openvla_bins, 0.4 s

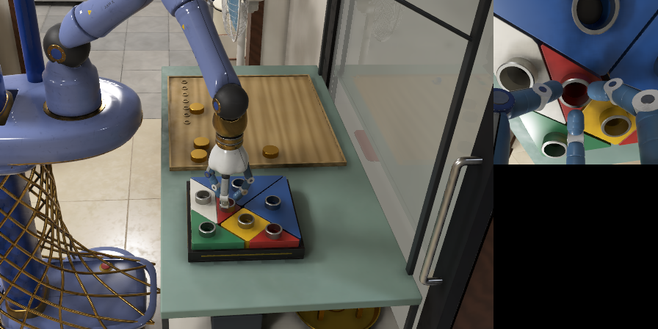R -44 75 1406, -4 82 58, 79 38 -48, 28, tips 0 -23 145, 19 11 145, -19 11 145. Base. Camera 1796, 5 -82 -58

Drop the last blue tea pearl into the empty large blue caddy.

128 109 133 128 128 128 82 128 122 130 133 131 129 122 131 129 128 128 128
